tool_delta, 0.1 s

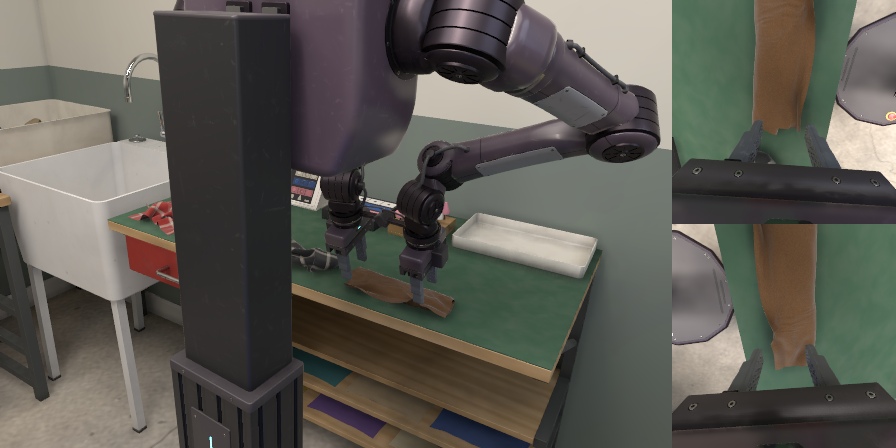R 190 525 957, 16 95 26, 52 -30 80, 53. L 52 526 1052, 16 95 26, -52 30 -80, 53. Base. Camera 1404, 1 38 92, 100 -2 0

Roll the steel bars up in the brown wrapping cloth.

R491515505516500500504 L498486505484500500504 B500500500
